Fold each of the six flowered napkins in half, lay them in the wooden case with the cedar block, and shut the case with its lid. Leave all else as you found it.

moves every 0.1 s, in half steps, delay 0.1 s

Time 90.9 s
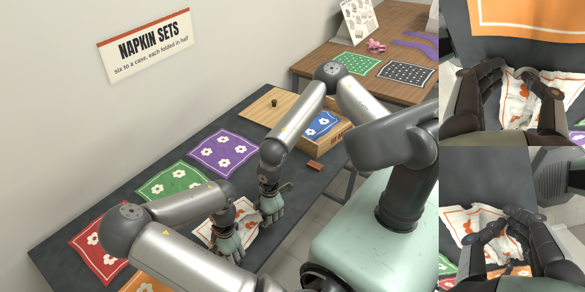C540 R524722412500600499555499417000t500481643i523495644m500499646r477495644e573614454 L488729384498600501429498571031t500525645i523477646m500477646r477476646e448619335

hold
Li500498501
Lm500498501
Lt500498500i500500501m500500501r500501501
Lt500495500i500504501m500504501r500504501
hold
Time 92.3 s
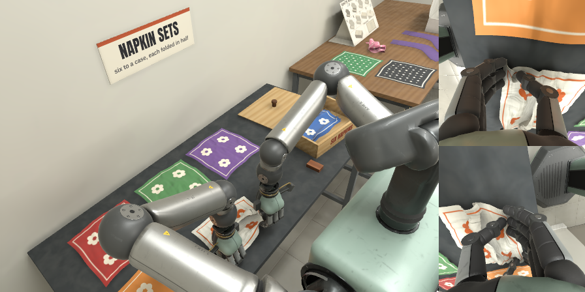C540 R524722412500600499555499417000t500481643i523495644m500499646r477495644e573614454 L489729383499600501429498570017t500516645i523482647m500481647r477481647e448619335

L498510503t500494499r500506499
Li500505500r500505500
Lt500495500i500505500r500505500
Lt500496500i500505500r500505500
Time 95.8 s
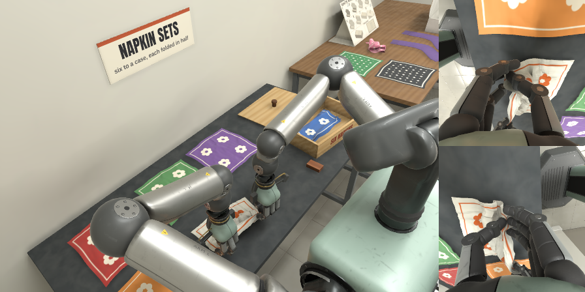C540 R521714416500600500563500422000t500482643i523495644m500499646r477495644e575609453 L485714386500600500433499574000t500498642i523504643m500481647r477503644e450609330

R482442522500496500500 L487444515
R483442520500496500500 L485444514e511470491
R487442515500494500500 L488444511e512468489
R492442511 L491444509e512472489
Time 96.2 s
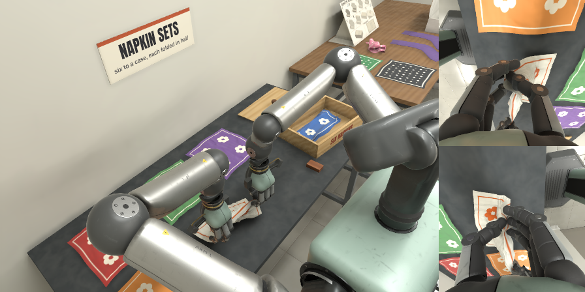C540 R516702421500600500566500425000t500482643i523495644m500499646r477495644e579602451 L482702389500600500433500574000t500498642i523504643m500481647r477503644e452602327

R495444507500498500500 L495442507e512474489
R497444505 L497440505e512474489
R496444502e509460477 L496442502e517468490
R496442502e510450468 L496442502e526454487
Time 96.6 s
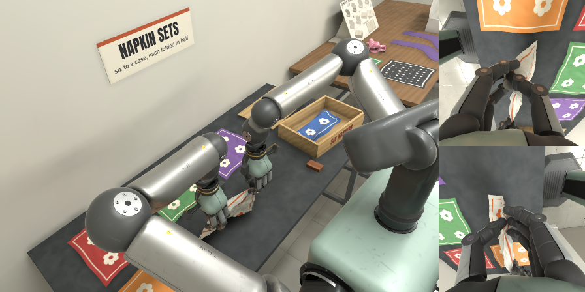C540 R515690423500600500567500426000t500482643i523495644m500499646r477495644e582596448 L480690391500600500432499574000t500498642i523504643m500481647r477503644e455596324

R497442500e509458472 L496442502e528456488
R500442500 L499442502e521468490
R499444502 L499444502e518474491
R499446502e508468474 L499446502e526468491
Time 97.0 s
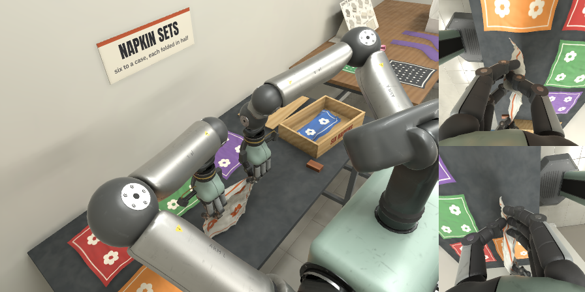C540 R514678423500600500567500426000t500482643i523495644m500499646r477495644e585587443 L479677392499600500432499574000t500498642i523504643m500481647r477503644e460587321

R500452500e508462467 L500454500e530464489
R501458498e507470473 L501460498e526472491
R502470497 L504470498
R503478500 L501478498
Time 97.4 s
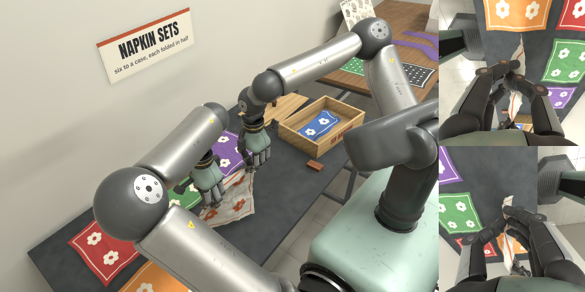C540 R513667424500600500567500426000t500482643i523495644m500499646r477495644e587580437 L479667392500600500432500574000t500498642i523504643m500481647r477503644e465580318

L500490500
R500496500
R501498498
hold
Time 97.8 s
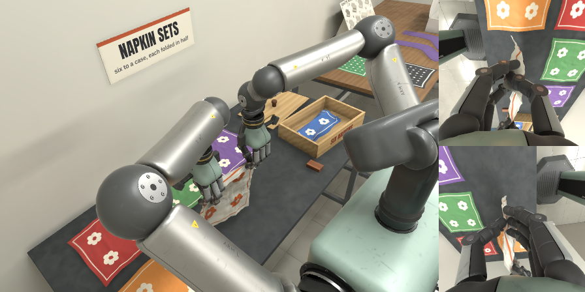C540 R513664424500600500567500426000t500482643i523495644m500499646r477495644e588579436 L479664392500600500432500574000t500498642i523504643m500481647r477503644e466579318

hold
hold
hold
hold
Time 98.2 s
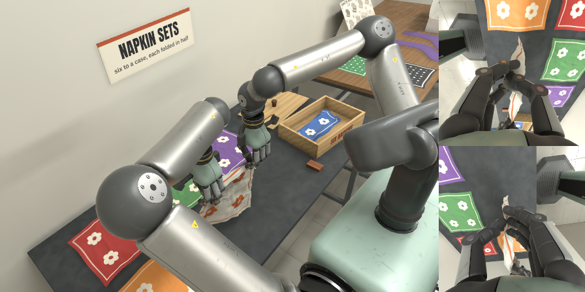C540 R513664424500600500567500426000t500482643i523495644m500499646r477495644e588579436 L479665392499600500432500574000t500498642i523504643m500481647r477503644e466579318

hold
hold
hold
hold
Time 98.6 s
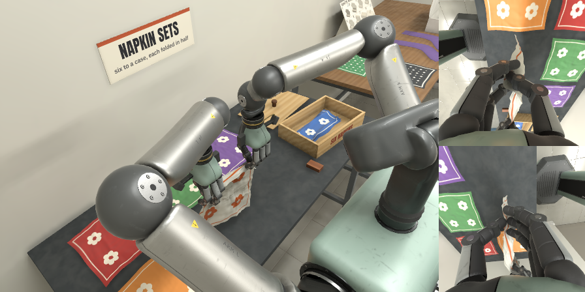C540 R513664424500600500567500426000t500482643i523495644m500499646r477495644e588579436 L479665392499600500432500574000t500498642i523504643m500481647r477503644e466579318

hold
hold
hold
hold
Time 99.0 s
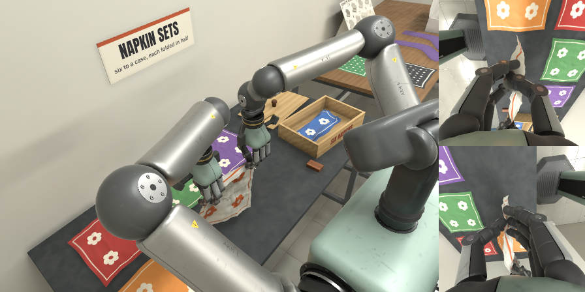C540 R513664424500600500567500426000t500482643i523495644m500499646r477495644e588579436 L479665392499600500432500574000t500498642i523504643m500481647r477503644e466579318

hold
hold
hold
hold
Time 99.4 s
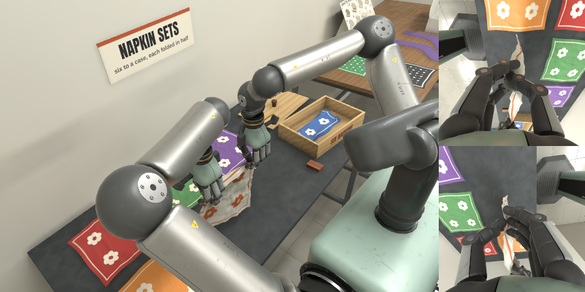C540 R513664424500600500567500426000t500482643i523495644m500499646r477495644e588579436 L479665392499600500432500574000t500498642i523504643m500481647r477503644e466579318

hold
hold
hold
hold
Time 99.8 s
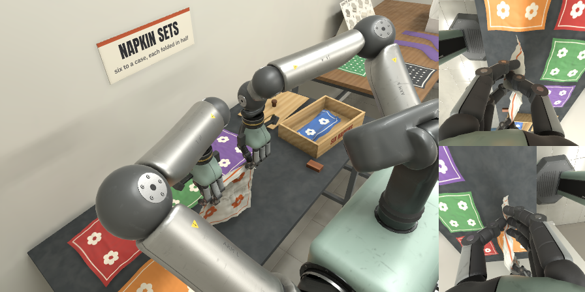C540 R513664424500600500567500426000t500482643i523495644m500499646r477495644e588579436 L479665392499600500432500574000t500498642i523504643m500481647r477503644e466579318

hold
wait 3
R494500508 L495498507
R485500519500498500500 L486498517
R475500529 L477500526500498500500
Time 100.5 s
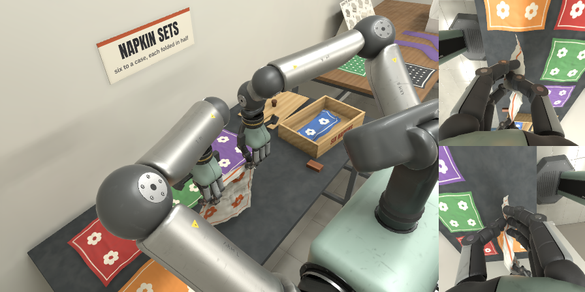C540 R513664424500600500567500426000t500482643i523495644m500499646r477495644e587579436 L479665392499600500432500574000t500498642i523504643m500481647r477503644e467579318

R468500536500498500500 L473502532
R461500541502496501500 L468506539500496500500
R458500546502496501500 L463508543
R457502551500496500500 L464512545502496501500
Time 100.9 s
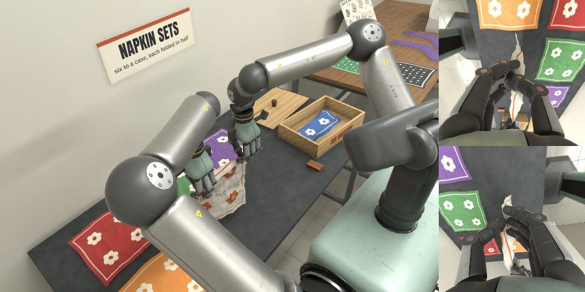C540 R506665433500600500569500428000t500482643i523495644m500499646r477495644e581580435 L472665400500600500431500572000t500498642i523504643m500481647r477503644e468581325

R456504552500496500500 L462516547502496501500
R460506550502496501500 L466524545502494501500
R466508545502494501500 L471528541502494501500
R478508536502494501500 L480530535500496500500
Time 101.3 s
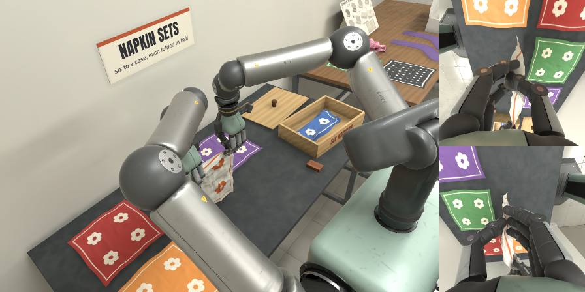C540 R496666444500600500571500430000t500482643i523495644m500499646r477495644e572583432 L464669410500600500428500570000t500498642i523504643m500481647r477503644e469585334

R487514530502496501500 L488536528500496500500e505524538
R494534523 L495548521502496501500
R500554514500498500500e487526518 L498558513
R507564500e498526523 L507562500
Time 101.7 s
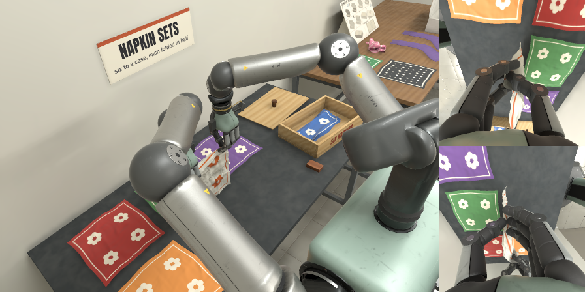C540 R492670451500600500573500432000t500482643i523495644m500499646r477495644e567587432 L461678417500600500426500568000t500498642i523504643m500481647r477503644e469590342

R516560487 L516560487
R527554475 L528558473
R535550468 L537556465
R542550461 L542552461
